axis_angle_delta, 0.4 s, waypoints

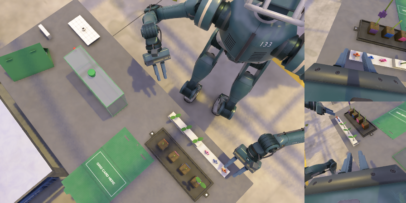R 395 -246 171, 47 60 -64, 79 -61 0, 20. L 571 229 64, 69 -20 -69, -27 -96 0, 42. Base. Camera 778 -52 1160, -25 -16 -95, -53 85 0

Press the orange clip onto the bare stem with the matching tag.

right position: 0.0 0.0 0.0
left position: 0.1 0.0 -0.3; rotation: -0.79 -0.21 0.58 0.1
base: 0.0 0.0 0.0
